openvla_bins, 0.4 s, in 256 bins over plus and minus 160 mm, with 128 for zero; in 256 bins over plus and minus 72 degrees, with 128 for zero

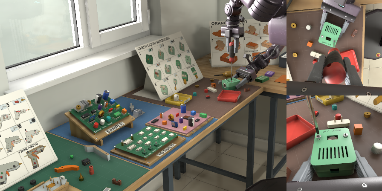R 485 -59 2099, -78 60 -18, -42 -29 86, 66. L 457 -233 2000, 7 93 35, 66 22 -71, 33. Base. Camera 1478, -6 -93 -36

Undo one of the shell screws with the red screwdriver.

128 128 128 128 128 128 129 130 129 126 132 196 153 53 128 128 128
